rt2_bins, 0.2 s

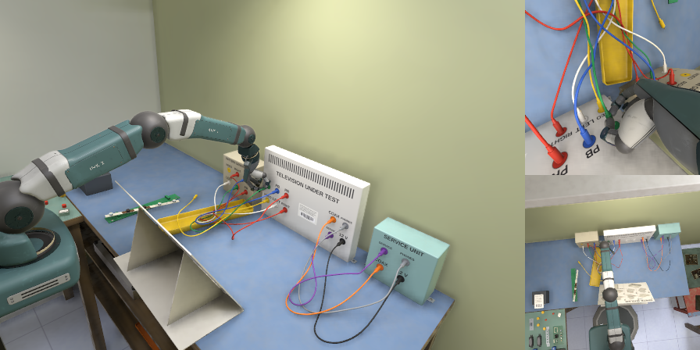R 816 -1 126, 53 -53 -66, -8 74 -67, 0, tips 18 34 107, 21 55 108, 7 45 63. Base. Camera 16 -795 720, 63 65 -43, 73 -68 5

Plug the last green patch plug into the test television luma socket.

0 131 128 128 128 128 128 253 129 133 124 129 124 124 128 128 128 128 128 128
